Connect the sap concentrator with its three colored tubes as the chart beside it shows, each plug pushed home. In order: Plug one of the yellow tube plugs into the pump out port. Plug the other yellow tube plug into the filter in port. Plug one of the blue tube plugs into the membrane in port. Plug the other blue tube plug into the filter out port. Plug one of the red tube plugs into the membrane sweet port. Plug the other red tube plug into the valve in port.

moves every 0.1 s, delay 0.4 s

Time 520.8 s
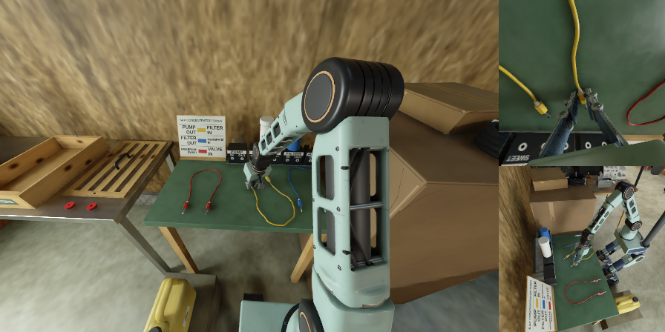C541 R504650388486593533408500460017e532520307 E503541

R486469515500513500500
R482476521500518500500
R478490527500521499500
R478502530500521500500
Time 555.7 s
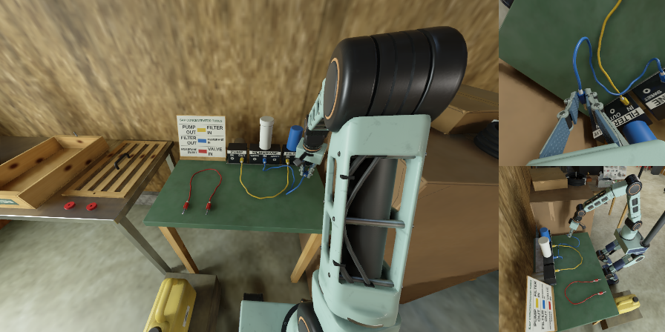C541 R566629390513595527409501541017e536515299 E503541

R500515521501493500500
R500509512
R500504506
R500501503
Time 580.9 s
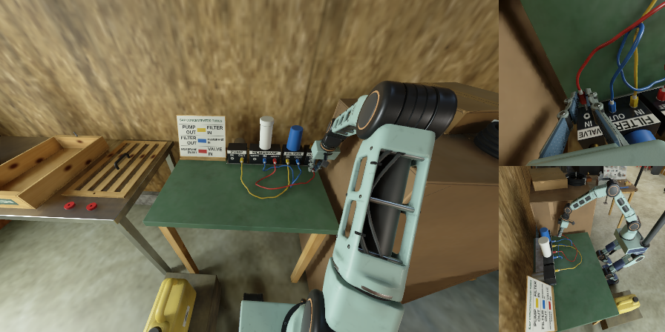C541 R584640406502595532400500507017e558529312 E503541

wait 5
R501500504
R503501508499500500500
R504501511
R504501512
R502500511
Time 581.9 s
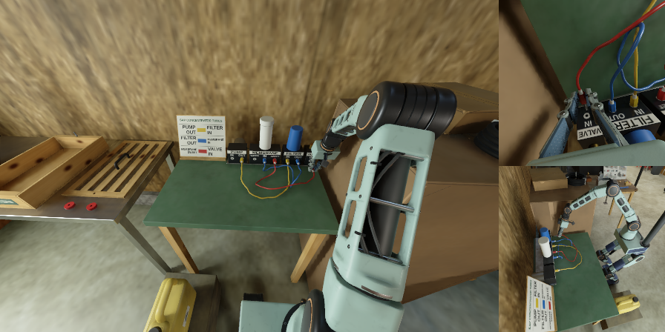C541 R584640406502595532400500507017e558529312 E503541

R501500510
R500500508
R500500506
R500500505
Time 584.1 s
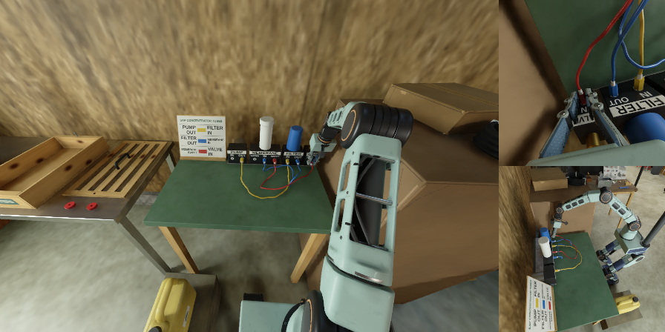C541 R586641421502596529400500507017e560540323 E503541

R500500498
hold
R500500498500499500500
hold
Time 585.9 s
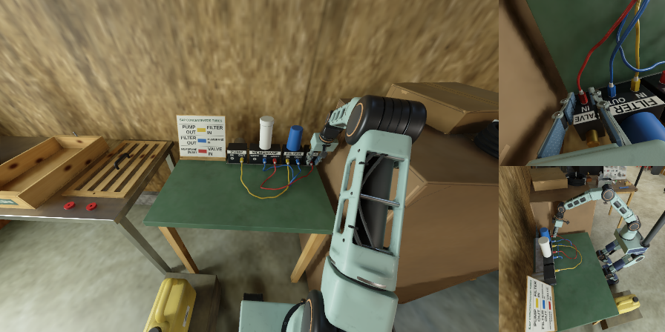C541 R586636416502595531400500507033e559534318 E503541

R471473465498500501540
R471477467498500500536
R473480471498500500536
R479484478
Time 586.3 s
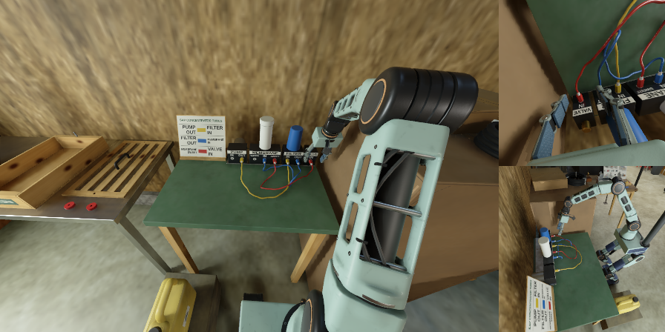C541 R580623404503595532400501507072e553521305 E503541

R484488483498499501511
R491494490
R495497495499500500500
hold
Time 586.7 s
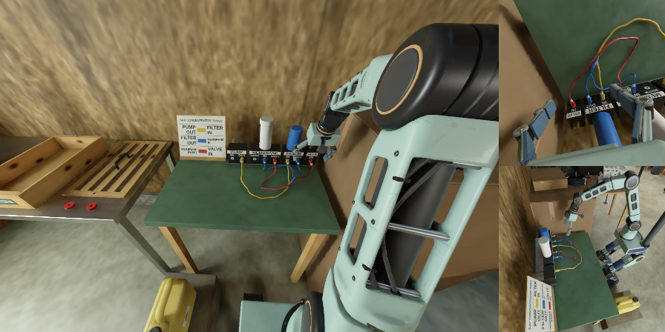C541 R567612391503595531400501507127e546512290 E503541

R499500499
hold
hold
hold
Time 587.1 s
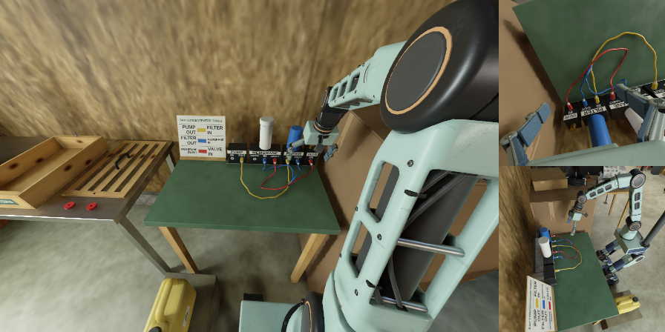C541 R563608386502595530400500507138e543509285 E503541

hold
hold
hold
hold
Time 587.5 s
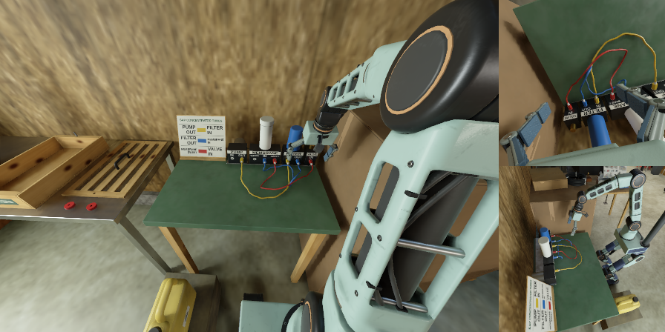C541 R562608385502596529400500507138e543509285 E503541

hold
hold
hold
hold
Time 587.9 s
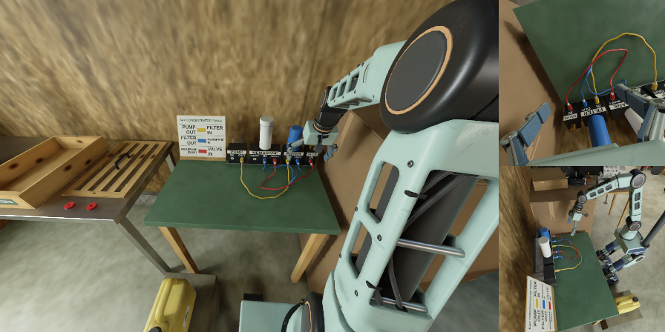C541 R562608385502596529400500507138e543509285 E503541

done
